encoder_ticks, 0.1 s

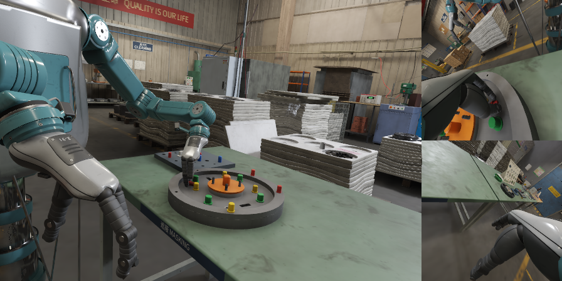R joints 19 11 -11 121 6 -96 15, 473 -206 137, 0 0 -100, 100 0 0, 96, tips 15 -12 123, 21 106 124, 4 106 125. L joints 13 45 -14 99 78 -76 -63, 391 283 41, 0 1 -100, -22 97 1, 6, tips 15 -32 125, 15 -62 125, 6 -43 74. Torso joints 352. Base. Camera 693 -434 342, -31 93 -21, 94 34 9
2268,2176,1918,3420,2112,959,2224,96,15,-12,123,21,106,124,4,106,125,2193,2559,1884,3179,2932,1185,1328,6,15,-32,125,15,-62,125,6,-43,74,352,0,0,2048

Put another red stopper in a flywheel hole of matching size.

2268,2175,1918,3420,2112,959,2224,96,15,-12,123,21,106,124,4,106,125,2193,2559,1883,3177,2932,1185,1327,1,15,-39,124,16,-57,125,6,-44,75,352,0,0,2048
